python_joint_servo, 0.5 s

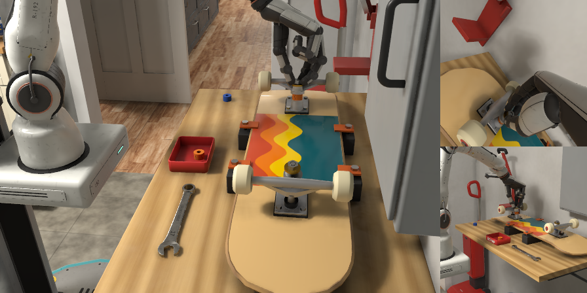R joints -23 9 104 -38 40 14, 642 193 142, 5 -21 -98, 97 24 -1, 9, tips 22 52 177, 34 80 178, 9 83 179, -14 60 80, -31 59 73. Torso joints 492. Base. Camera 647 -903 573, -16 85 -50, 99 16 -4
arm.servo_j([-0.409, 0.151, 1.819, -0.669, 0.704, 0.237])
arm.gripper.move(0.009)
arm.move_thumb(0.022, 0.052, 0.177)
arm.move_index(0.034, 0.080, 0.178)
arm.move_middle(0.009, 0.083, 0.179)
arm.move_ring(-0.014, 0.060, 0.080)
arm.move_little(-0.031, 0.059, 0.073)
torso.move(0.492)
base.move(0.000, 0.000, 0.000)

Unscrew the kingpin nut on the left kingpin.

arm.servo_j([-0.275, 0.187, 1.753, -0.036, 0.730, -0.736])
arm.gripper.move(0.000)
arm.move_thumb(0.021, 0.059, 0.175)
arm.move_index(0.033, 0.078, 0.177)
arm.move_middle(0.009, 0.077, 0.176)
arm.move_ring(-0.014, 0.059, 0.084)
arm.move_little(-0.030, 0.058, 0.076)
